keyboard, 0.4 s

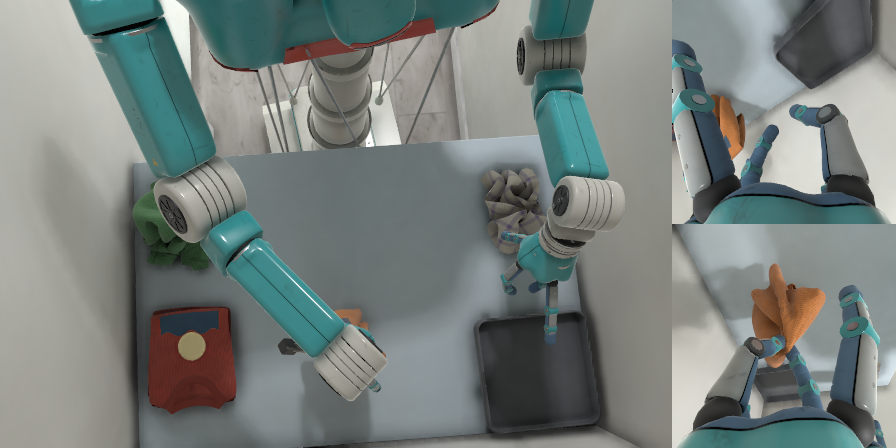R 18 895 -85, 0 100 -2, 79 1 61, 0, tips 0 -6 123, 76 0 122, 0 8 125, -75 0 122. L 303 883 12, -11 86 -50, 98 18 9, 22, tips 0 17 123, 96 0 109, 0 -18 123, -96 0 109. Base. Camera 1932, 0 99 13, 100 0 0

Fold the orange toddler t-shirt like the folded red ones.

R> a10 r5 s10 e15 l1 x1
